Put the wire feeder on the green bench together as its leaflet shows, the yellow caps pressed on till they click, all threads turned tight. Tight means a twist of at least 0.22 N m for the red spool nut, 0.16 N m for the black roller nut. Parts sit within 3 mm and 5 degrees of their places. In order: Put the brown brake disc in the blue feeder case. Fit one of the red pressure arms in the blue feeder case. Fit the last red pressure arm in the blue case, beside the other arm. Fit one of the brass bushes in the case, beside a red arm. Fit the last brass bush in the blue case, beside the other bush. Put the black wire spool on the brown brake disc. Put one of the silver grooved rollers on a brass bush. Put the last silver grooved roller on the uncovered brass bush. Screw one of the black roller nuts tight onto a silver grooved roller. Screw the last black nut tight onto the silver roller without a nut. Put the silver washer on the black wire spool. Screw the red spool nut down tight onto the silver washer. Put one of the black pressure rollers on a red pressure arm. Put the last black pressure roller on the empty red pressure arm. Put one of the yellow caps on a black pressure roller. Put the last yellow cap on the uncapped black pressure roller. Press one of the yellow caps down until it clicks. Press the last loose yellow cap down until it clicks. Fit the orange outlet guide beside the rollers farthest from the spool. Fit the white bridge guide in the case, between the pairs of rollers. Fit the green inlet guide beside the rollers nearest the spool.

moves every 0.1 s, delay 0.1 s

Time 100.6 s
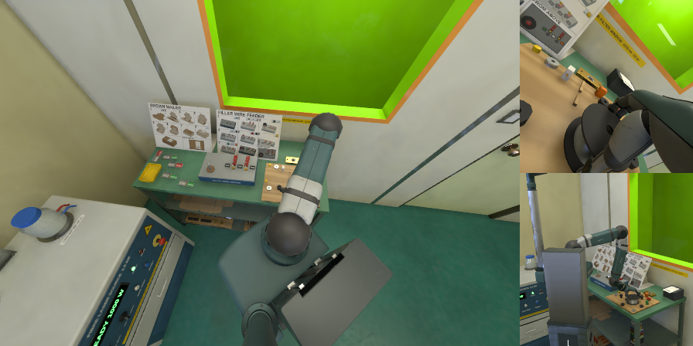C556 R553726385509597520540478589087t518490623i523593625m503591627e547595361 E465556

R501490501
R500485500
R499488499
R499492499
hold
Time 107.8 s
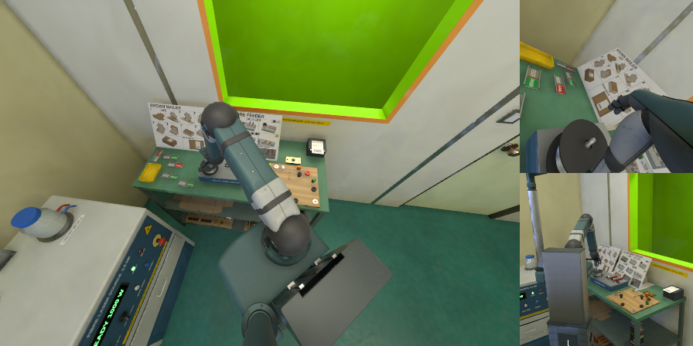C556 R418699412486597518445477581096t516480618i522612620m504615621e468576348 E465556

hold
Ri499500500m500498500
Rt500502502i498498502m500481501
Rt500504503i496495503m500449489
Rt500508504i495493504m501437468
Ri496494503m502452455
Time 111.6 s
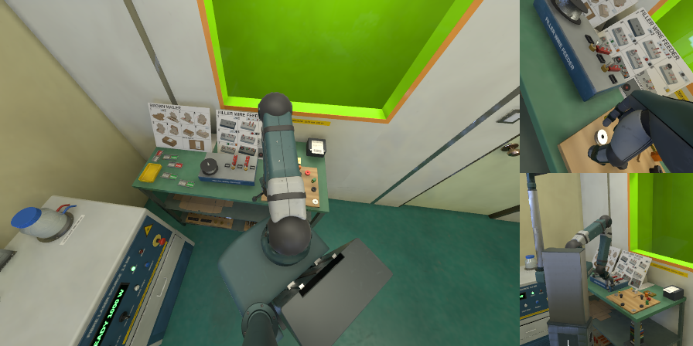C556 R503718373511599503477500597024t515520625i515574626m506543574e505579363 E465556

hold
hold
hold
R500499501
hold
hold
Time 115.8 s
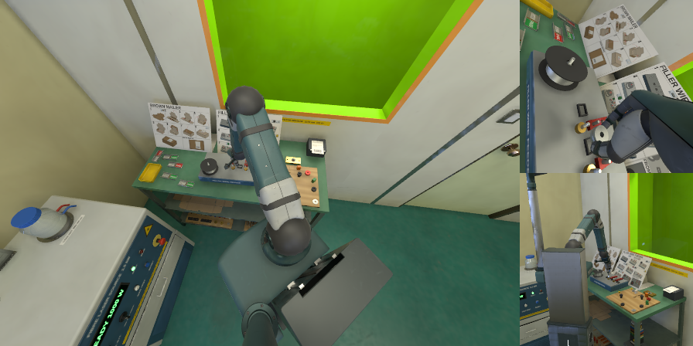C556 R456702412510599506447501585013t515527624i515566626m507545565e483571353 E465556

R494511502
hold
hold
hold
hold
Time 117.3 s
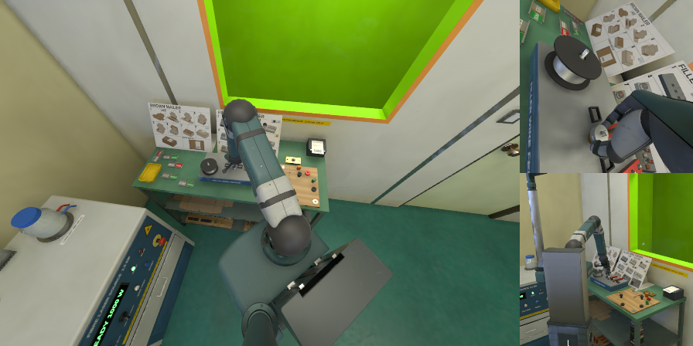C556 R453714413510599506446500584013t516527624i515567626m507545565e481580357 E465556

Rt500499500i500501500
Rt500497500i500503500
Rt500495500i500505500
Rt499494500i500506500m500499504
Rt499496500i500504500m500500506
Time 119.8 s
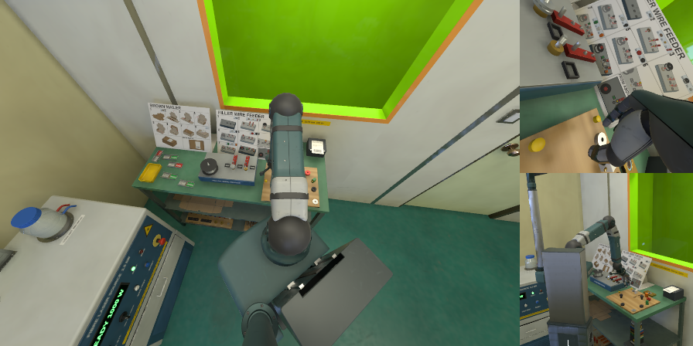C556 R515719413523597507472500596023t515520624i515573626m507543574e513580364 E465556

R502500500
hold
R502500502500500500500
R508501513500501500500
R515503524500503500500
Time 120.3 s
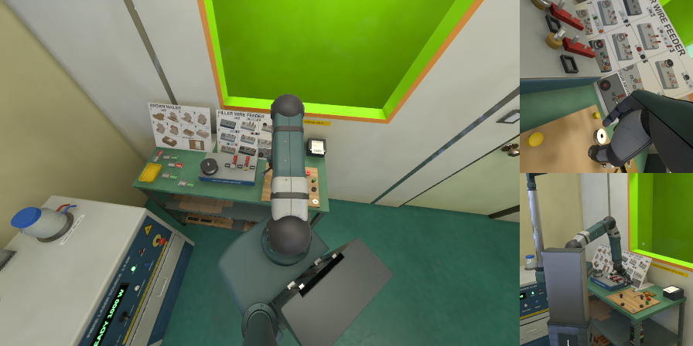C556 R516719413523597507472500596023t515520624i515573626m507543574e515581364 E465556

R516511526499503500500
R513519520500502500500
R507524511500501500500
R502523504
R500515500
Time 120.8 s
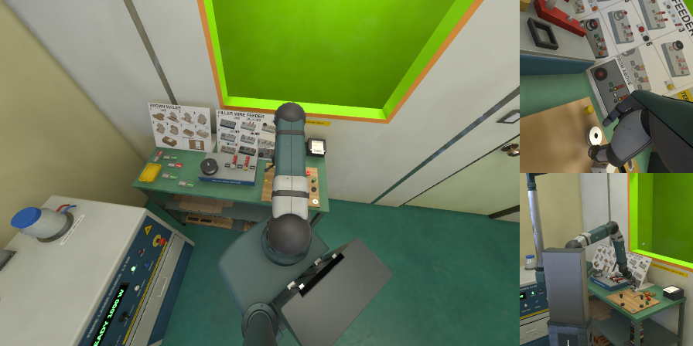C556 R522728423524597505476501597023t515520624i515573626m507543574e518592368 E465556

hold
hold
Rt500505500i500494500
hold
Rt500505500i500493500
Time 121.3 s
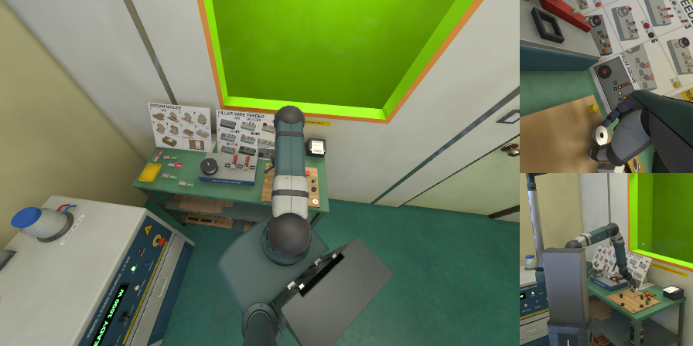C556 R522730423524597506476500597020t515522624i515572626m507543574e518593368 E465556

Rt500501500i501491499
Rt500499500i501491499
Ri501491499
Rt500502500i501495499
Rt500507499i501492498m500500497
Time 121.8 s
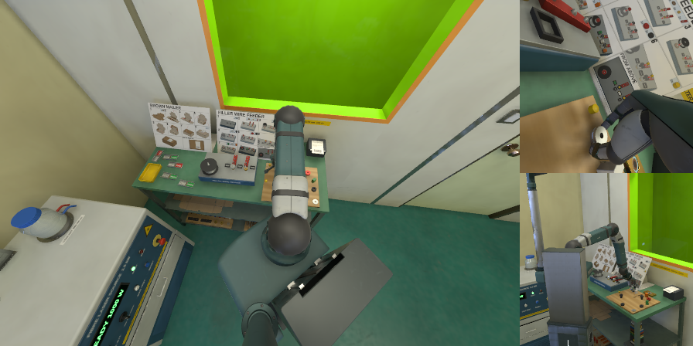C556 R522729423524597506476500597016t515523625i515566626m507544574e518593368 E465556

R500499498t500508499
R498489498t500508499i501491498m500500497
R493477498500498500500i501493498m500500497
R476470494500495500500t501505499i501495499m500500497
R457470489500491500500m500500497
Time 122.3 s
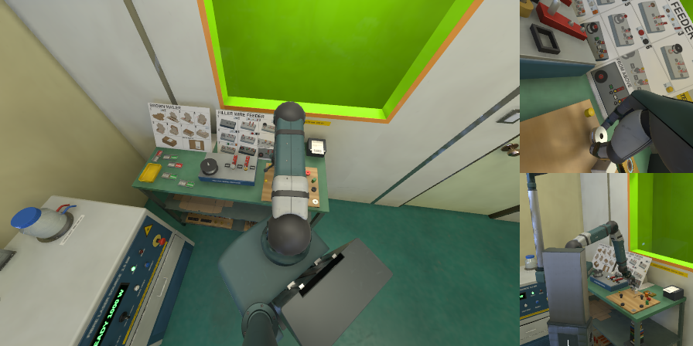C556 R520724422524597506475500597014t515524625i515564626m507544570e517589367 E465556

R446472487500489500500
R444473486500488500500t500506499
R443473486500488500500t500507498i500494498m500500499
R442473486499487500500i500493498m500500498
R441474486499487500500t501508498i501492498
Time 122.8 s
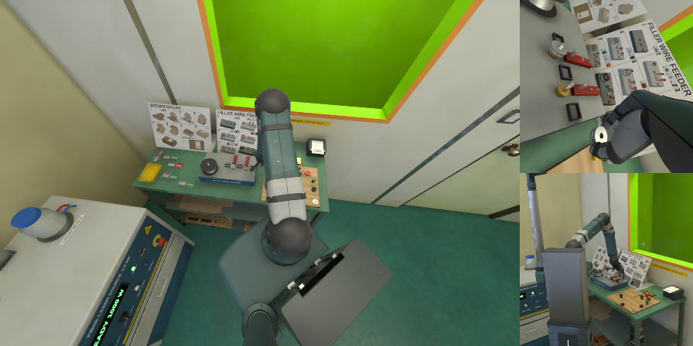C556 R493709416522597511456500590014t515525624i515565626m507544568e503575361 E465556

R444477486500488500500m500501498
R459493490500491500500
R476511494500495500500m500500498
R489514497
hold
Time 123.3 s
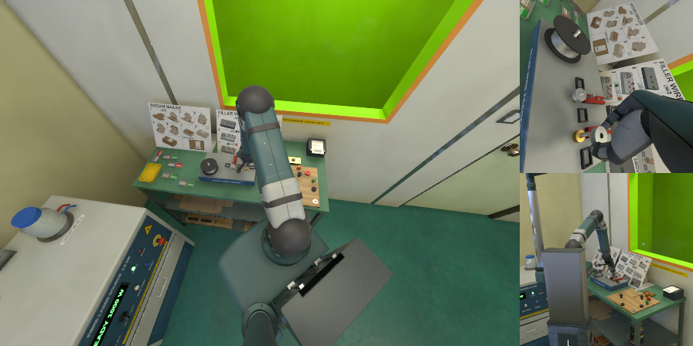C556 R473706411520597514442500581014t515525624i515564626m507544565e491571356 E465556

R498500499t501506499i501495499m500500501
Rt500505499i500495499
Rm500500503
hold
R500500500500500500500
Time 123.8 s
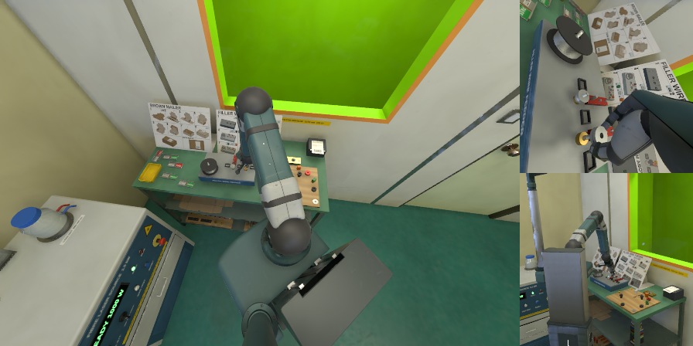C556 R473706411520597514442500581015t515525624i515565626m507544566e490571356 E465556

R499500500
hold
hold
hold
R500505500
R500512500
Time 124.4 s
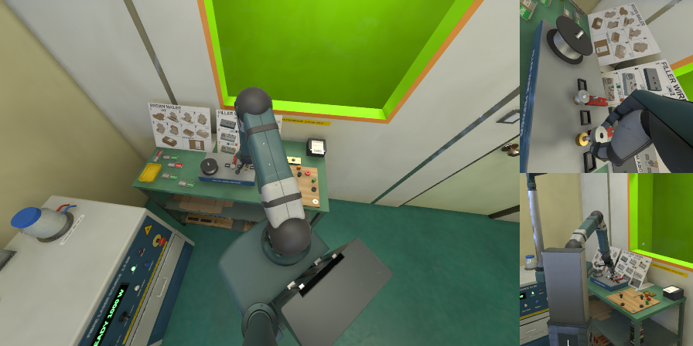C556 R473706411520597514442500581015t515525624i515565626m507544567e490571356 E465556

R500519500
R500521500
R500514500
R500506500
hold
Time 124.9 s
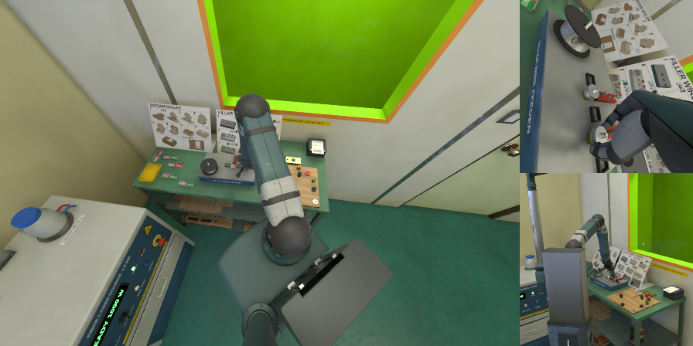C556 R473715411520597514442500581015t515525624i515565626m507544567e489578359 E465556

hold
Rt500502500i500497500
Rt501500500i500499500
Rt500498500i500502500
Rt500496500i500504500
Rt500493500i500510499m500500502
Rt500496500i500508499
Rt500499500i500504499m499501503
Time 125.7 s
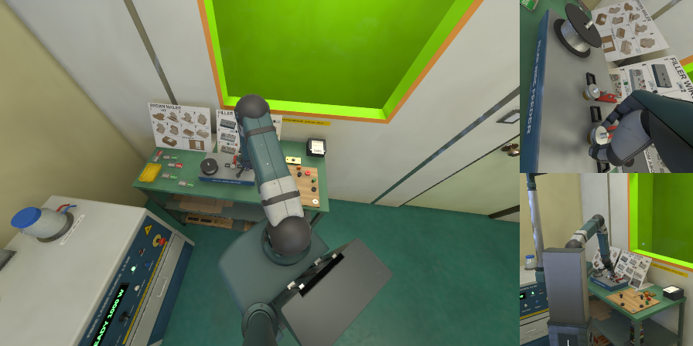C556 R472715411520597514442500581024t515519624i515572626m507544568e489578359 E465556

Rt500502500m499500505
R500491500
R500476500m500499503
R508467494499505502500
R521469485498512506500m500500501
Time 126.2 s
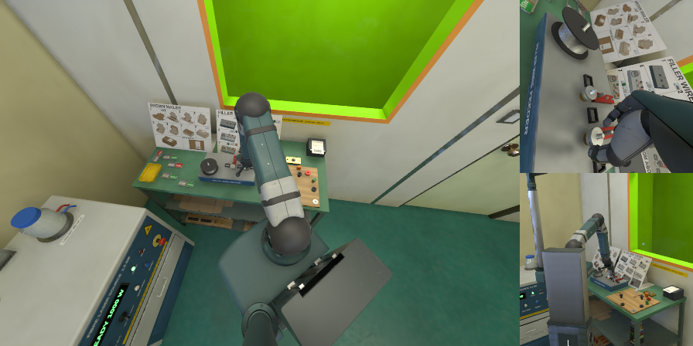C556 R473711411520597514442500581024t515520624i515574625m506544573e490574358 E465556

R536482475497521511500
R547499468496527514500
R553511463496531516500
R556515461497534516500
R556515461498535516500
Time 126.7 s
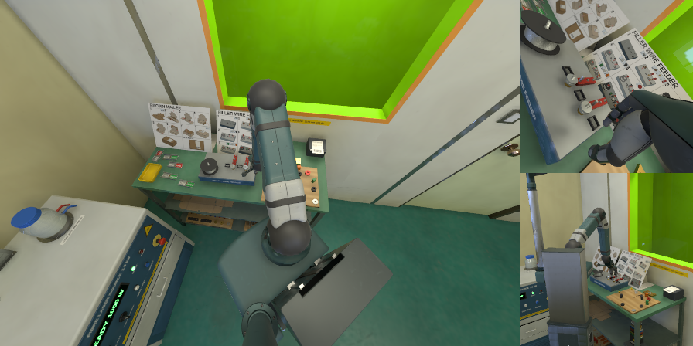C556 R490704398504600505477496597023t515520624i515574625m506544574e500566355 E465556

R557515460499536516500
R553514462500535515500
R546513467501531513500
R532509477501522509500
R517505489
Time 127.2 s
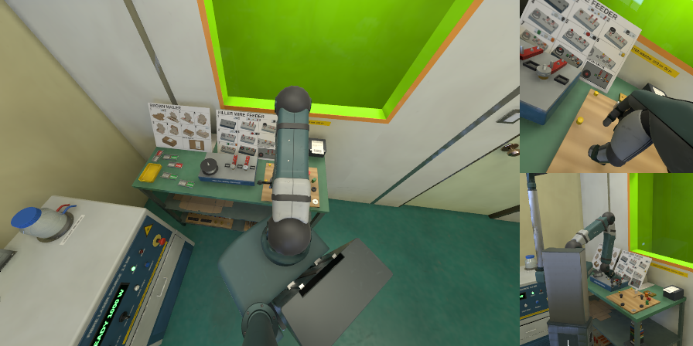C556 R514711379479597509537499593023t515520624i515574625m506544574e519574361 E465556

hold
hold
hold
hold
hold
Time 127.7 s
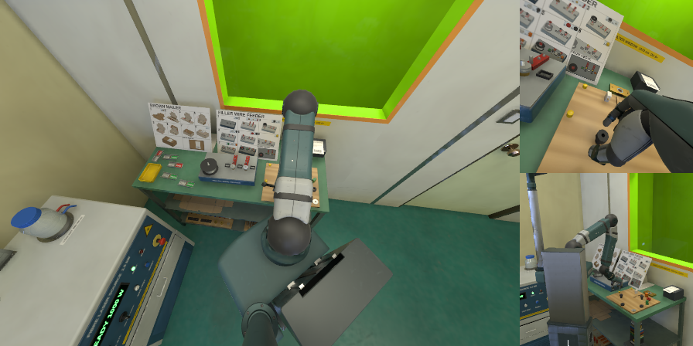C556 R518712376477597512545500589023t515520624i515574625m506544574e523576361 E465556

R501500499
hold
hold
hold
R504498505500502500500
R509499509500503500500
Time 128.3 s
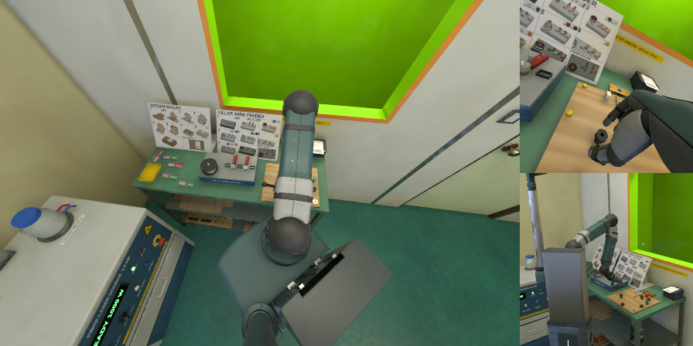C556 R518712376477597512545500589023t515520624i515574625m506544574e523576361 E465556

R514507513500504500500
R515518514500504500500
R511524511
R506525506
R503523501500501500500
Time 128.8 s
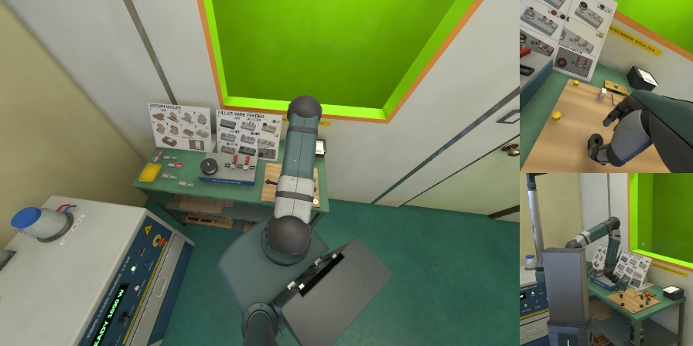C556 R524720382478597513550500587023t515520624i515574625m506544574e528584364 E465556

R501519499
R501511499500500500500
hold
hold
R500500500
Rt500505500i500496500
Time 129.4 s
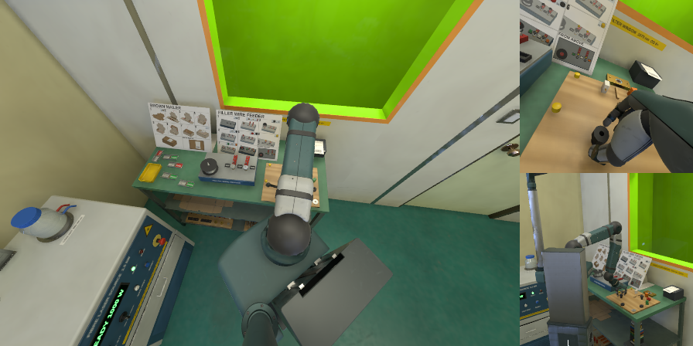C556 R525726382478597513550500586023t515520624i515574625m506544574e528589366 E465556

hold
Rt500505500i500496500
Rt500504500i500496500
Rt500504500i500496500
Rt500504500i500496500
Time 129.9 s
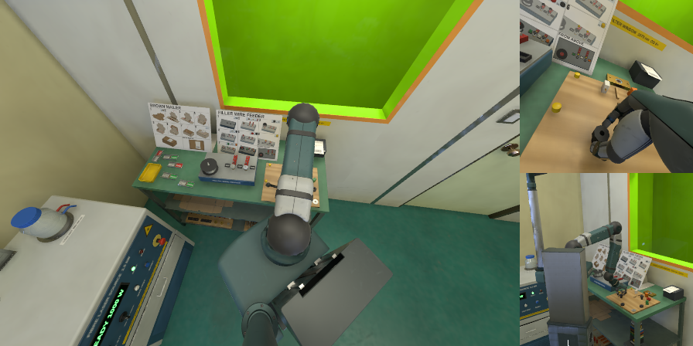C556 R524726382478597513550500586015t515526624i515569625m506544574e528589366 E465556

Rt500504500i500496500
Rt500502499i500498499
Rt500506498i501495498m500500497
hold
R500498501i500494499m500500497
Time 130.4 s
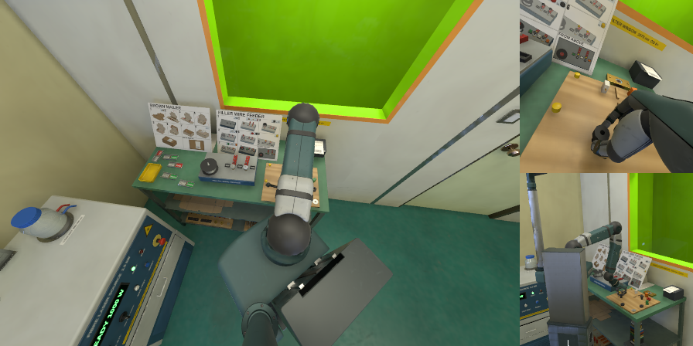C556 R524726382478597513550500586012t515528624i516567625m506544573e528589366 E465556

R497487502500499500500m500500497
R491475504500497500500t501505499m500500497
R474472511500492500500i501495499m500500497
R456475519500487500500
R444478525500484500500m500500497
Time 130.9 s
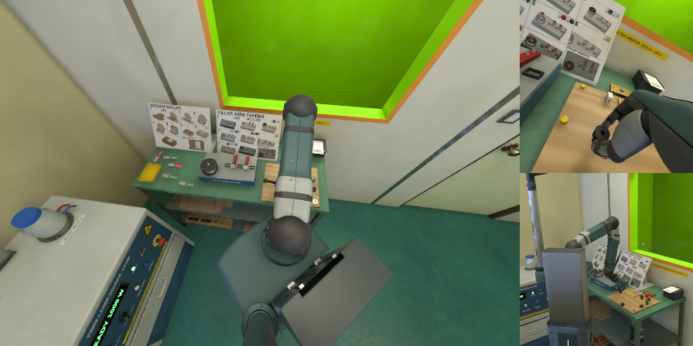C556 R517717385477597511544500590011t515529624i515567625m506544568e524581364 E465556

R441479526500484500500
R441478526500485500500
R441478525500486501500m500501498
R440477525500487501500
R440477525500487500500
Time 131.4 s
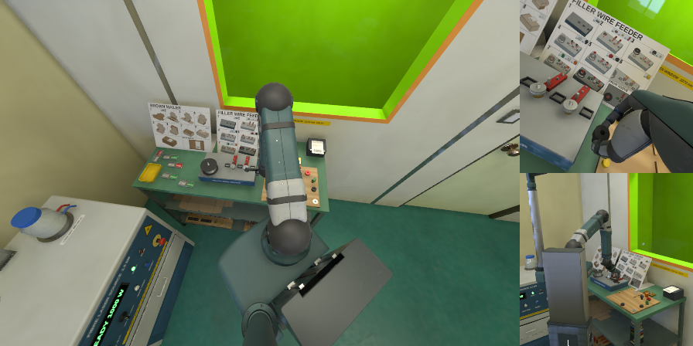C556 R489706398475597505518500598012t515529624i515567625m506544565e504569358 E465556

R440478525500488500500
R441479525500489500500
R442483524500490501500
R447491521500491501500
R466509513
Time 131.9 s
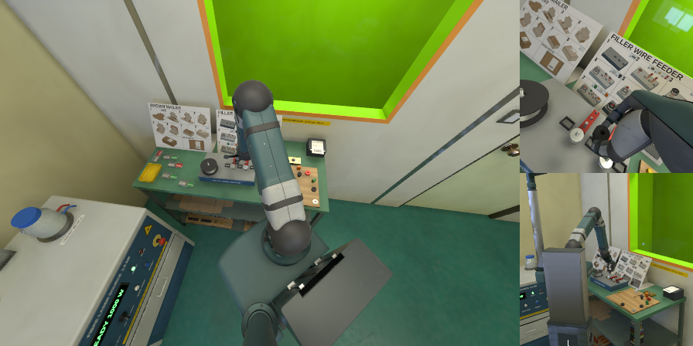C556 R460696411474597499498500600012t515529624i515567625m506545564e490564351 E465556

R485523506
R497521501
hold
hold
hold
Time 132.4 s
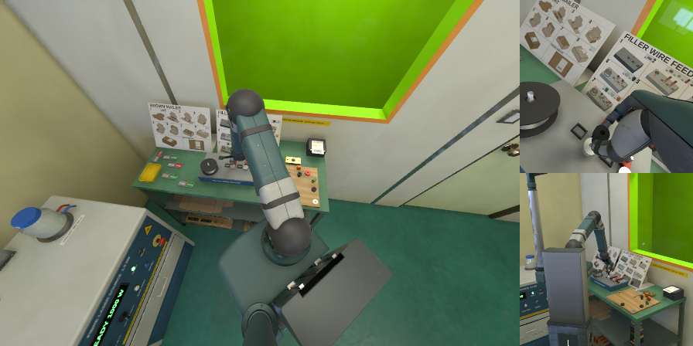C556 R454702414474597499495500600012t515529624i515567625m506545564e485571354 E465556

R500505499
R501511499500499500500
R500513499
R500511500
R500507500500500500500
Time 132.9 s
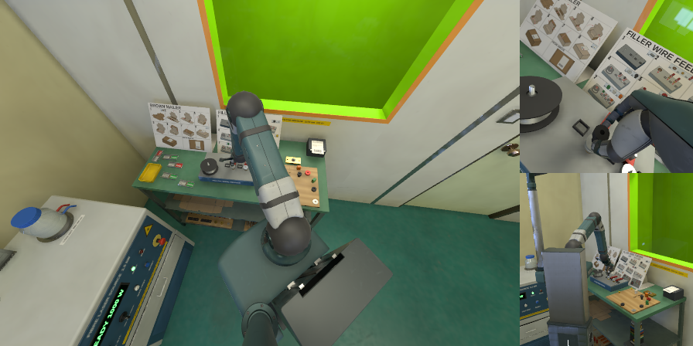C556 R454706413474597499495500600012t515529624i515567625m506545564e484574355 E465556

hold
hold
R488500490500497500500t501504499i500496499
R480499482500495500500t500501500i500499500
R493499487500498500500t500497501i501499500
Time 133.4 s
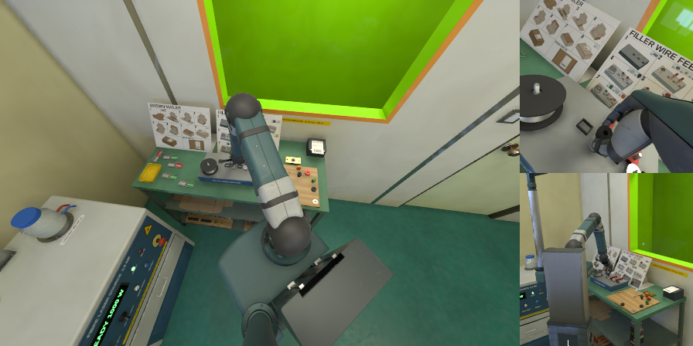C556 R450707410474597498491500600010t516532623i515569625m506545564e482574354 E465556

R515499498500503500500t500495501i501499500
R529499502500505500500t500495500m500500501
R533500500499506500500
R525500513499505500500i499491498
R507500529500504500500i500491498
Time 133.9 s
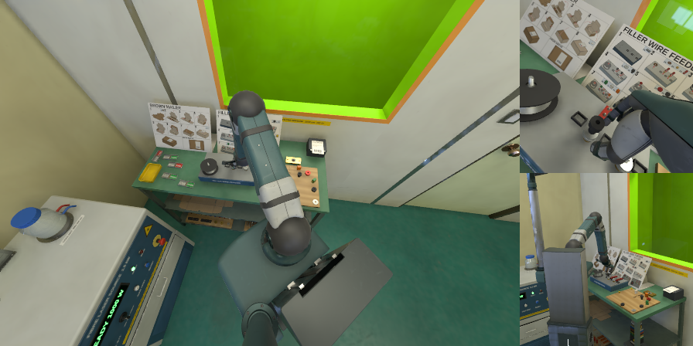C556 R459707412474597500498500600016t515526624i516570625m506545565e486574356 E465556

R488501524500499500500t500499501i500498500m500499504
R477500507500496500500i499501501m500500506
R472499499500494500500m500500506
R470500499500495500500t508500500m500500502
R478501487501496500500t512506500m500500502
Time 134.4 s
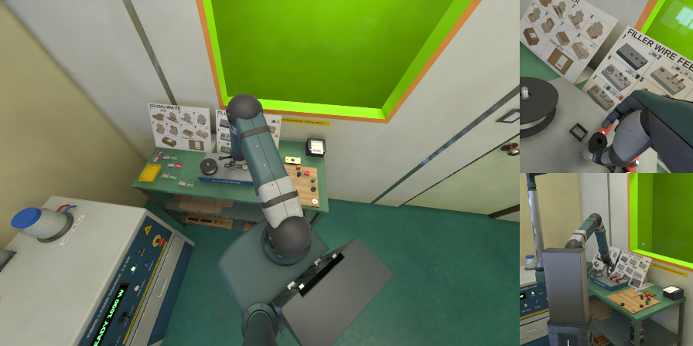C556 R449707417475597498493501600024t511518625i515569626m506544571e482576357 E465556

R494501472501497500500t508508499m500499501
R513499476500500501500t501503500m500500502
R524499492500504500500t498500500m500500502
R529500501500506500500m500500502
R532501500499506500500
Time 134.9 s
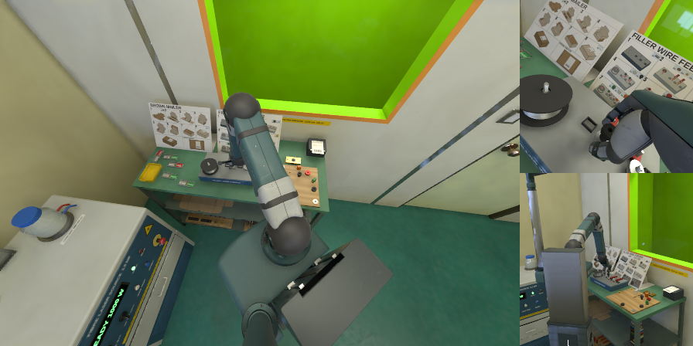C556 R455707410474597499494499600021t516524624i516578627m506544573e485574355 E465556

R524500513499505500500i499490498
R507500530500503500500
R487501525500500500500i500499500
R476501507500496500500
R472499498500494500500
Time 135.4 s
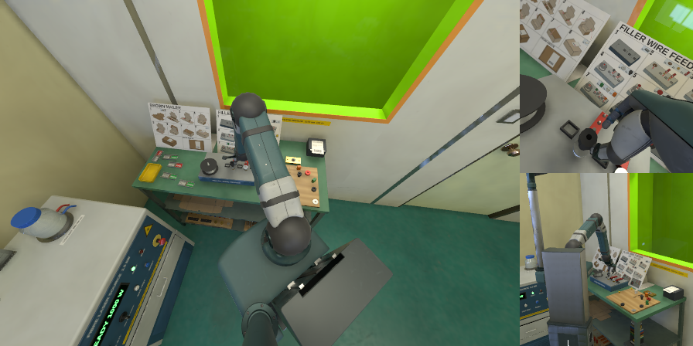C556 R457707417474597499498500600018t511523624i515569625m506543574e487576357 E465556

R470500499500495500500t508502501
R479501487500496500500t510507500
R495501471501497500500t507508499
R513499476501500501500t501502500
R524499493500504500500t499500500
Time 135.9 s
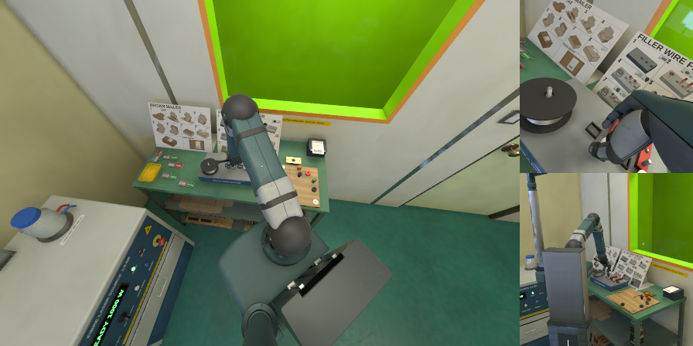C556 R450707409474597498491500600016t517525624i515570626m506543574e481574355 E465556

R529501501499506500500t498499500
R532501500499506500500
R524500513500505500500i499490498
R507500530500503500500
R487501524499500500500i500499500
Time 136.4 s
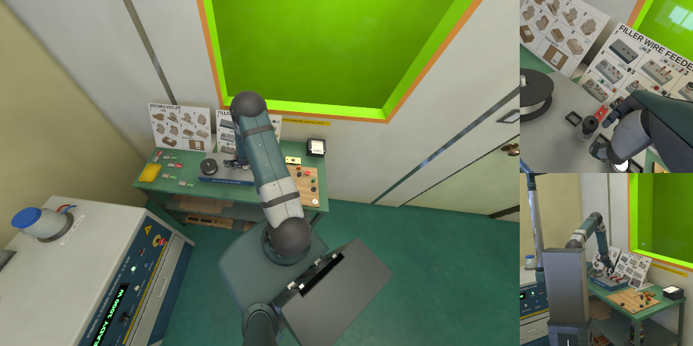C556 R459707414474597500499499600017t516524624i515569625m506543574e486574357 E465556

R476501507500496500500
R472499499501494500500
R471500499501495500500t508502501
R479501487500496500500t510507500
R495501471500497500500t506509500
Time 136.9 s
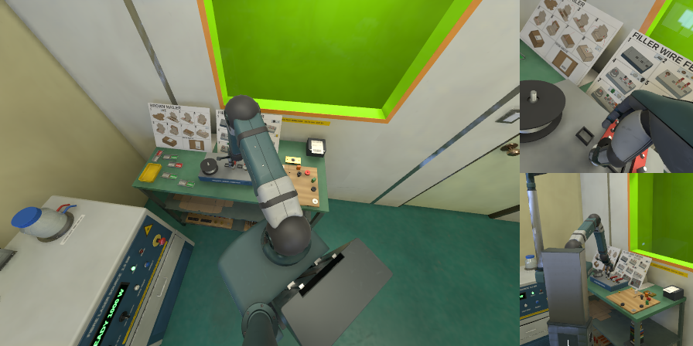C556 R448707417474597498492500600021t514520625i515570626m506543574e483577357 E465556

R513499476500500500500t501502500
R524499493500504500500t498500500
R529501501500506500500
R532502500499506500500
R524500513499505500500i499490499
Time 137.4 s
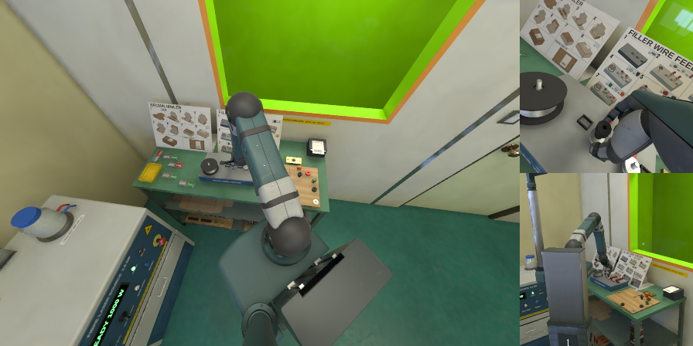C556 R458707409474597499496500600020t515524625i515575626m506543574e486574355 E465556

R507499530500504500500i500492499
R487501525500500500500i500499500
R476501507500496500500i500501500
R471499498500494500500
R470499499501494500500t508501501
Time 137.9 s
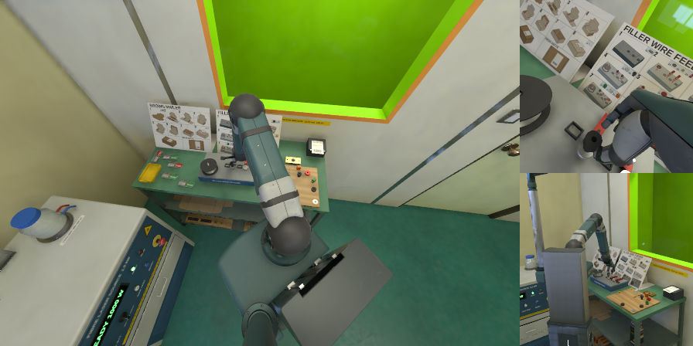C556 R452707417474597498495501600023t507518624i515569626m506543574e483576357 E465556

R479501487501496500500t511506500
R495501471500497500500t507508499
R514499476500501500500t501503500
R524499493500504500500t499500500
R528501501500506500500t498499500
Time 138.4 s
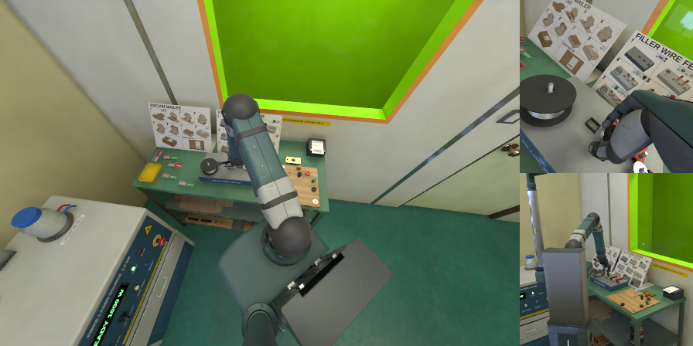C556 R452707410474597499492499600019t517525625i516575626m506543574e483574356 E465556

R532502500499506500500
R524501514499505500500i499490499
R507499530500503500500i500492499
R487500524501496498500i500498499
R475501506502490495500i500501500
